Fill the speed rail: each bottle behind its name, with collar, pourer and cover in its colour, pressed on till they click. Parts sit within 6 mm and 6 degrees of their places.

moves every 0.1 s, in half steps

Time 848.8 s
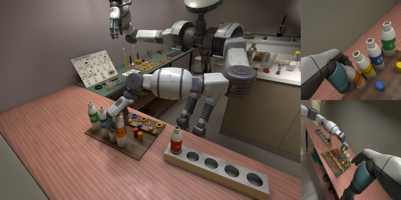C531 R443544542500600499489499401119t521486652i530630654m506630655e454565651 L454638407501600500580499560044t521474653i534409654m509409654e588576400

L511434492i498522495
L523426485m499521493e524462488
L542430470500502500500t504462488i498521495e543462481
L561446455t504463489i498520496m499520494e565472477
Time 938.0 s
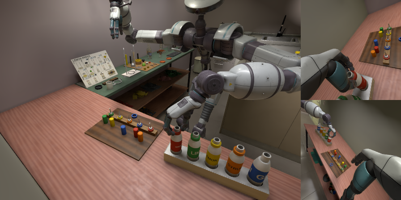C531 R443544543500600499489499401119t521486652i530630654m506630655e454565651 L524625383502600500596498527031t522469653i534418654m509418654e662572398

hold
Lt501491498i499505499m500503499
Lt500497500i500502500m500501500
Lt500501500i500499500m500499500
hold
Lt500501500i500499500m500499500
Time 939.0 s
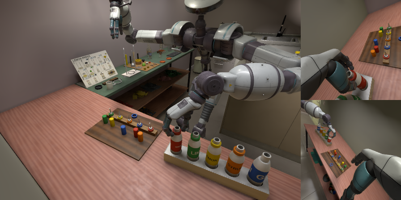C531 R443544542500600499489499401119t521486652i530630654m506630655e454565651 L524626383502600500596498527044t521475653i534411655m509411654e662572398

Lt500503500
hold
hold
L500496500
L500476500
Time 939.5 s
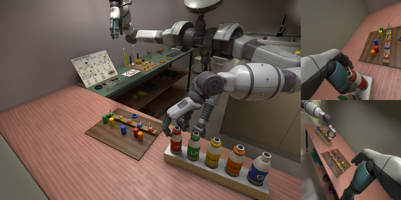C531 R443544542500600499489499401119t521486652i530630654m506630655e454565651 L524626383502600500596498527049t521477653i534407655m509408654e662572398

L498456504
L491450513500502500500
L481458529500504500500
L465482552500510500500
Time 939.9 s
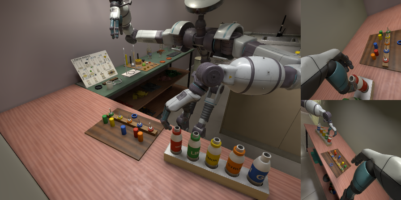C531 R443544542500600499489499401119t521486652i530630654m506630655e454565651 L522617386502600500597498526049t521477653i534407655m509408654e660570397

L452508572500518500500
L444526584500522500500e445512490
L443528586500522500500e437512491
L442530587500522500500e435516492
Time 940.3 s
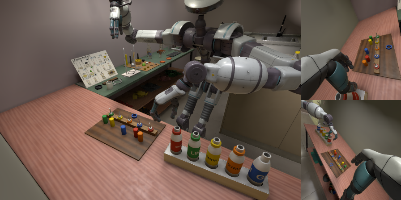C531 R443544542500600499489499401119t521486652i530630654m506630655e454565651 L511620402502600500599498511049t521477653i534407655m509408654e649572395

L444534588500522500500e434520494
L442530587502520501500e433520495
L443528586502520501500e429522498
L443532586500522500500e428524500
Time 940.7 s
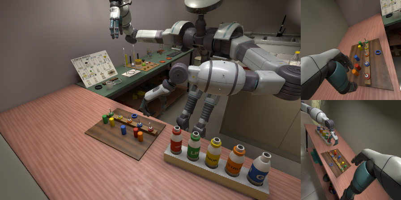C531 R443544542500600500489500401119t521486652i530630654m506630655e454565651 L499627420502600500600498496049t521477653i534407655m509408654e634577394

L442532587499522502500e424524504
L442532587501522503500e423524506
L444530588502522501500e421524510
L443530586500522500500e419526513
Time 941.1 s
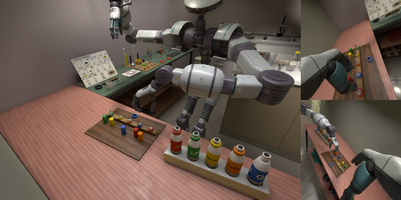C531 R443544542500600500489500401119t521486652i530630654m506630655e454565651 L486634439502600500598498480049t521477653i534407655m509408654e617582395

L442528587499522502500e418524517
L442534587501522503500e418524521
L443532586502520501500
L447538579500520500500
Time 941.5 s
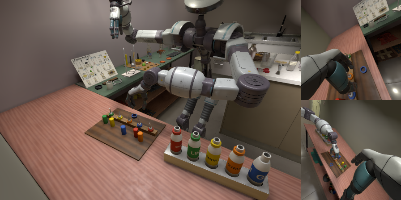C531 R443544542500600500489500401119t521486652i530630654m506630655e454565651 L475639455501600499594499466049t521477653i534407655m509408654e599587399

L455554571500518500500
L467570553501512503500
L478578531e477540520
L493568514
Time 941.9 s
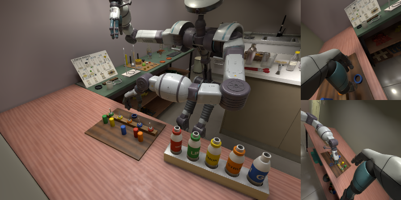C531 R442544542500600499489499401119t521486652i530630654m506630655e454565651 L466652468501600500590499456049t521477653i534407655m509408654e588595404

L498544504
L500522500
hold
hold
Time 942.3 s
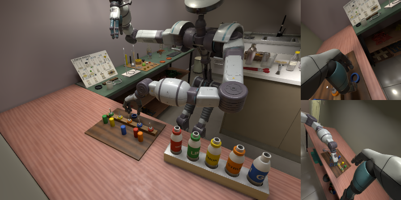C531 R443544542500600499489499401119t521486652i530630654m506630655e454565651 L465660469500600500590500456049t521477653i534407655m509408654e588598405

hold
L501514498
L500528500
L500536500
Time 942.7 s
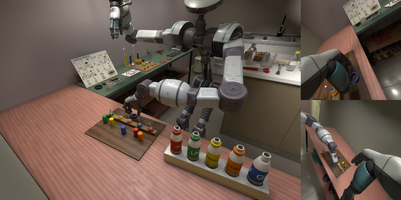C531 R443544542500600499489499401119t521486652i530630654m506630655e454565652 L465662469500600500590500456049t521477653i534407655m509408654e588600406

L500532500
L500518500
hold
hold
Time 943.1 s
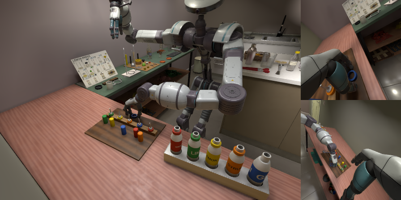C531 R443544542500600499489499401119t521486652i530630654m506630655e454565651 L465667469500600500590499456049t521477653i534407655m509408654e588602407

hold
Lt500495500i500504500m500503501
Lt500491500i500507500m500506501
Lt500488500i500510500m500509500
Lt500493500i500510500m500506500
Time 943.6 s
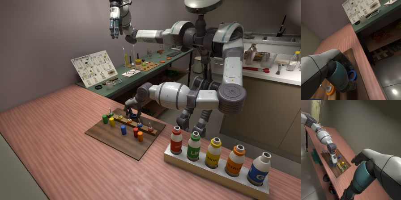C531 R443544542500600499489499401119t521486652i530630654m506630655e454565651 L465667469500600500590499456036t522470653i534413655m509413655e589602407

Lt500500499i500506500m500506500
Lt500497499i499501499m500501499
Lt501491498i499501499m500502499
Lt502485497i499503499m500503498
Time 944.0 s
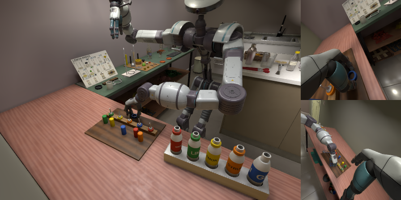C531 R443544542500600499489499401119t521486652i530630654m506630655e454565651 L465667469500600500590500456034t521470653i534416655m509416655e588602407

L500490500
L503468499i499506498m499506498
L515448488500498500500t501489498i499507498e513468482
L536440469500494500500e539460472
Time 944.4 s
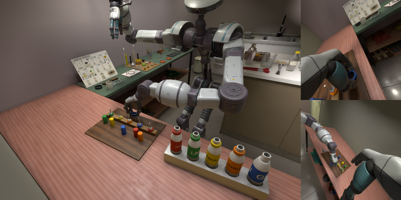C531 R442544542500600499489499401119t521486652i530630654m506630655e454565651 L466661468500600500590500456032t522468653i534415654m509416654e590598405

L557444453500488500500
L574452441500484500500
L582462436501480498500
L583468432501478498500e600472474
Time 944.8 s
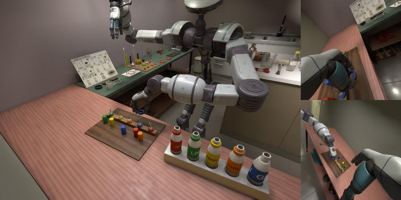C531 R443544542500600499489499401119t521486652i530630654m506630655e454565652 L481651457500600499594500467032t522468653i534415654m508416654e607593398

L581470433501476498500e603470478
L581470433501476498500e603470482
L583474434501478498500e604474490
L583472432500478500500e606470495
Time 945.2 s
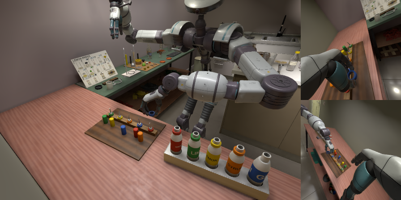C531 R443544542500600499489499401119t521486652i530630654m506630655e454565652 L498644443500600500599500484032t522468653i534415654m508416654e630587395

L582470431498476499500
L582472431499476497500
L582472431501478498500
L582472431501478498500
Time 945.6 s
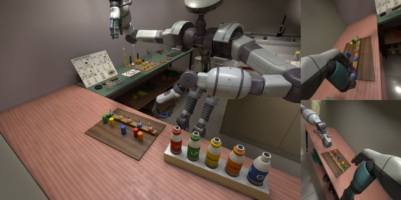C531 R443544542500600499489499401119t521486652i530630654m506630655e454565652 L516638429500600500600500501032t522468653i534415654m508416654e652580397

L582472431500478500500
L582472431500476500500e596460524
L582472431501476498500e594460527
L580470430499478497500e588462531
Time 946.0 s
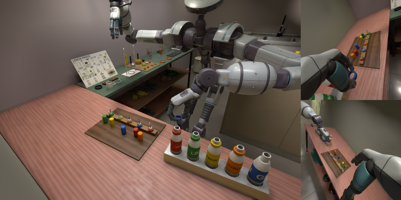C531 R443544542500600499489499401119t521486652i530630654m506630655e454565652 L534632414500600500598500518032t522468653i534415654m508416654e673572402

L580472430499478497500
L582472431500476500500t500489498
L582472431500476500500
L580470430500478500500
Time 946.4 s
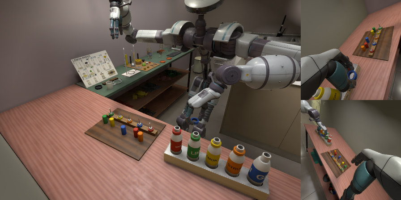C531 R443544542500600499489499401119t521486652i530630654m506630655e454565652 L552626400500600500594500535032t521468653i534415654m508416654e691565411

L578472430501478498500
L579472428501478498500
L577470427498476499500
L575470426498476499500
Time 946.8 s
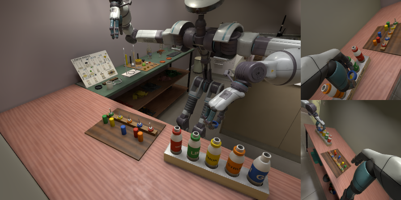C531 R443544542500600499489499401119t521486652i530630654m506630655e454565652 L569619385500600500587500550032t521468653i534416654m508416654e704559420

L574472423501476498500e539486533
L573472422500478500500e536494531
L570472419500478500500e529492528
L566470414498476499500e518492518
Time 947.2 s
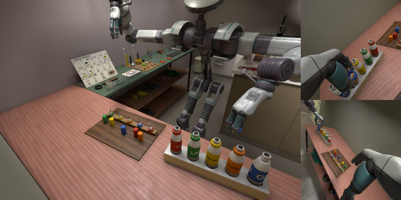C531 R443543542500600499489499401119t521486652i530630654m506630655e454565652 L585613369500600500577500564032t521468653i534416654m508416654e712556427

L559478413499476497500
L546472404498476499500
L538492412500480500500
L526512426498488499500
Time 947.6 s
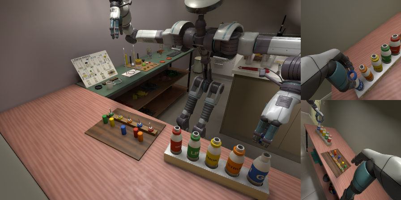C531 R443544542500600499489499401119t521486652i530630654m506630655e454565652 L596609352500600501567499575032t521468653i534416654m508416654e712556427

L518528451498494499500
L507534477
L503528495
hold
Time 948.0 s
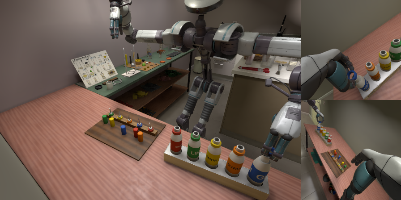C531 R443544542500600499489499401119t521486652i530630654m506630655e454565651 L599615343500600501563499577032t521468653i534416654m508416654e711556426

hold
hold
L498500499
hold
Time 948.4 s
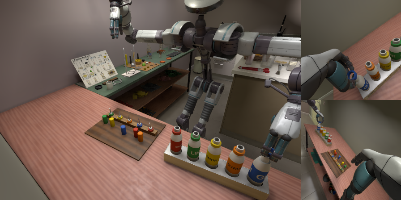C531 R443544542500600499489499401119t521486652i530630654m506630655e454565652 L599615344500600500563499577032t521468653i534416654m508416654e711556426

hold
L498500499
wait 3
L502502501
L501506503
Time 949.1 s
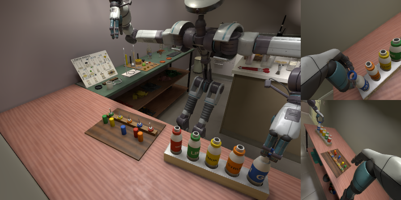C531 R443544542500600499489499401119t521486652i530630654m506630655e454565652 L599615343501600500563499577032t521468653i534416654m508416654e711556426

L501514503
L500520500
L500528500t502488498m501505499
L500532500
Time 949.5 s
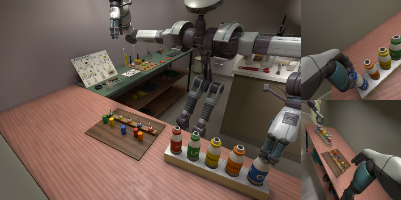C531 R443544542500600499489499401119t521486652i530630654m506630655e454565652 L599620344500600500563499577032t521468653i534416654m509416655e711556426

L500534500
L500532500
L500520500
hold
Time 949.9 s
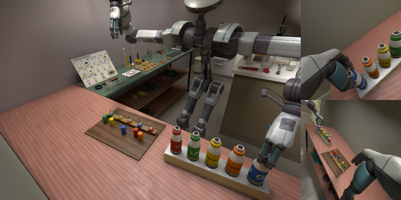C531 R443544542500600499489499401119t521486652i530630654m506630655e454565651 L599625344500600500563500577032t521468653i534416654m509416655e711557426

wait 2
Lt502491498i499505499m500504499
Lt501497500i500502500m500501500
Lt500501500i500499500m500499500
hold
Lt500501500i500499500m500499500
